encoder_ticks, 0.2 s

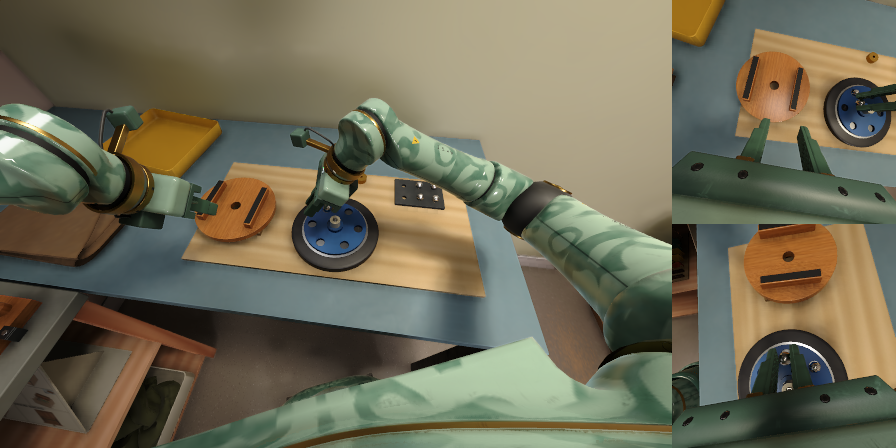R joints 63 30 -57 109 -143 97 -37, 489 -41 98, 15 46 -87, 96 -29 1, 17. L joints 132 46 -126 132 87 -61 -97, 471 153 175, 44 -21 -87, -43 -91 0, 39. Torso joints 276. Camera 162 -16 500, 55 -13 -82, -23 -97 0
2762,2389,1395,3288,416,3149,1624,17,3546,2573,620,3545,3035,1353,944,39,276

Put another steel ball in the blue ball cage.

2735,2383,1386,3271,413,3113,1608,13,3546,2574,620,3545,3035,1353,943,39,276
